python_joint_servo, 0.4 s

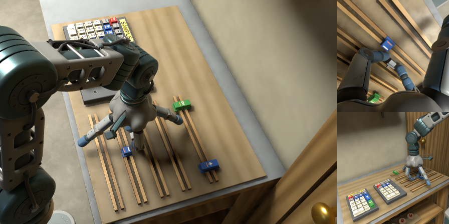R joints 9 -50 6 126 0 48 -61, 450 171 33, 0 0 -100, -22 98 0, 30, tips 0 -25 158, 124 0 139, 0 24 157, -123 0 138. Torso joints 529. Camera 406 -337 865, 14 56 -82, 99 -10 10
arm.servo_j([0.159, -0.876, 0.098, 2.198, -0.002, 0.842, -1.070])
arm.gripper.move(0.030)
arm.move_thumb(0.000, -0.025, 0.158)
arm.move_index(0.124, 0.000, 0.139)
arm.move_middle(0.000, 0.024, 0.157)
arm.move_ring(-0.123, 0.000, 0.138)
torso.move(0.529)

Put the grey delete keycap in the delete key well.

arm.servo_j([0.159, -0.876, 0.105, 2.203, -0.001, 0.830, -1.070])
arm.gripper.move(0.027)
arm.move_thumb(0.000, -0.019, 0.157)
arm.move_middle(0.000, 0.022, 0.158)
arm.move_ring(-0.124, 0.000, 0.138)
